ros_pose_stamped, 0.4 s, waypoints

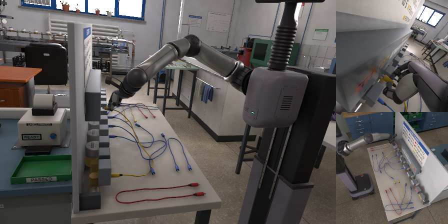R 644 -179 1034, 43 1 -90, 2 -100 0, 2, tips 15 28 91, 16 47 92, 5 38 53, -8 36 47. Base. Camera 685 727 1352, -29 -90 -32, -96 27 10
pose: {position: {x: 0.6442, y: -0.1787, z: 1.0341}, orientation: {x: -0.976, y: -0.011, z: -0.219, w: 0.004}}
gripper: {position: 0.0019}
thumb: {thumb_x: 0.0153, thumb_y: 0.0280, thumb_z: 0.0907}
index: {index_x: 0.0159, index_y: 0.0471, index_z: 0.0922}
middle: {middle_x: 0.0053, middle_y: 0.0380, middle_z: 0.0526}
ring: {ring_x: -0.0083, ring_y: 0.0361, ring_z: 0.0468}
base: {forward: 0.0000, left: 0.0000, turn_left: 0.000}

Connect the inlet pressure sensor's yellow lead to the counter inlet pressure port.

pose: {position: {x: 0.6559, y: -0.1784, z: 1.0348}, orientation: {x: -0.976, y: -0.020, z: -0.218, w: 0.007}}
gripper: {position: 0.0000}
thumb: {thumb_x: 0.0170, thumb_y: 0.0396, thumb_z: 0.0844}
index: {index_x: 0.0179, index_y: 0.0362, index_z: 0.0848}
middle: {middle_x: 0.0053, middle_y: 0.0379, middle_z: 0.0527}
ring: {ring_x: -0.0084, ring_y: 0.0360, ring_z: 0.0469}
base: {forward: 0.0001, left: 0.0000, turn_left: 0.000}
